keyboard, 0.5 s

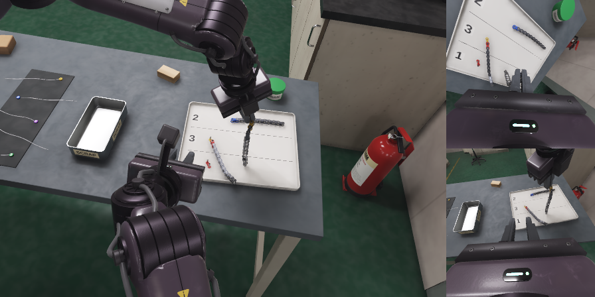R -36 505 358, 17 55 82, 98 -1 -20, 22. L 102 548 509, 29 93 21, 87 -35 35, 2. Camera 688, 6 80 60, 100 -8 0

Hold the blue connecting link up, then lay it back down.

R> w1 L> a34 f66 w58 k5 q4 j11 x2
